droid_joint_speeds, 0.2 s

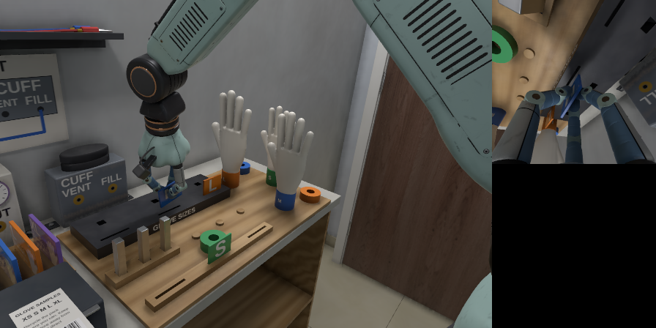R joints 1 30 95 -16 40 19, 548 -58 83, 14 -19 -97, 98 -13 16, 0, tips 0 -11 146, 4 4 145, -7 4 144. Torso joints 276. Camera 83 372 424, 50 -77 -40, -82 -57 7

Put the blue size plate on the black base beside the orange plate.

[0.12, 0.08, -0.04, 0.48, -0.04, -0.31, 0.99, 0.000, 0.000, 0.000, 0.000, 0.000, 0.000, 0.000, 0.000, 0.000, 0.000]
